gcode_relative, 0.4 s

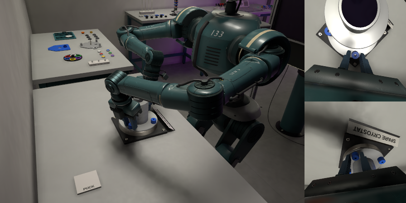R 346 -57 56, 25 14 -96, -51 86 0, 28. L 443 40 55, -25 -14 -96, -51 86 1, 28. Base. Camera 676 739 593, -36 -78 -51, -91 40 2

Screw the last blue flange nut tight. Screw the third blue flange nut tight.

T1 G91 G1 X1.7 Y-0.9 Z-0.7 A-0.3 B0.1 C45.9 S27.9
T2 G91 G1 X-2.7 Y1.6 Z0.2 A0.0 B-0.2 C45.9 S28.0
